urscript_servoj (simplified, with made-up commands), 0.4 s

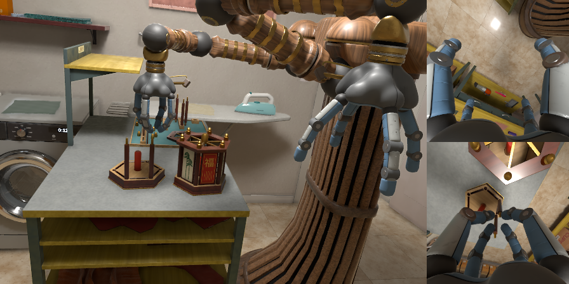R joints 1 94 -88 79 94 -94 7, 652 186 220, -2 -2 -100, 32 95 -2, 27, tips 0 -23 179, 24 0 179, 0 24 179, -24 0 179. L joints 10 110 75 126 -115 -90 -49, 201 656 340, 0 0 -100, 0 -100 0, 195, tips 0 110 179, 110 0 179, 0 -110 179, -110 0 179. Torso joints 327. Base. Camera 511 1218 544, -6 -94 -33, -99 2 10
right: servoj([0.0164, 1.6482, -1.5314, 1.3781, 1.6484, -1.6427, 0.1192])
right: rq_move(219)
right: set_thumb([0.000, -0.023, 0.179])
right: set_index([0.024, 0.000, 0.179])
right: set_middle([0.000, 0.024, 0.179])
right: set_ring([-0.024, 0.000, 0.179])
left: servoj([0.1794, 1.9258, 1.3049, 2.2025, -2.0053, -1.5693, -0.8584])
left: rq_move(0)
left: set_thumb([0.000, 0.110, 0.179])
left: set_index([0.110, 0.000, 0.179])
left: set_middle([0.000, -0.110, 0.179])
left: set_ring([-0.110, 0.000, 0.179])
set_torso([0.327])
set_base([0.000, 0.000, 0.0000])

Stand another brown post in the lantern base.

right: servoj([0.2048, 1.6554, -1.5047, 1.5782, 1.6669, -1.6548, 0.1928])
right: rq_move(220)
right: set_thumb([0.000, -0.023, 0.178])
right: set_index([0.023, 0.000, 0.178])
right: set_middle([0.000, 0.023, 0.178])
right: set_ring([-0.023, 0.000, 0.178])
left: servoj([0.1799, 1.9241, 1.3087, 2.2044, -2.0016, -1.5668, -0.8595])
set_torso([0.329])
set_base([0.000, 0.000, 0.0002])
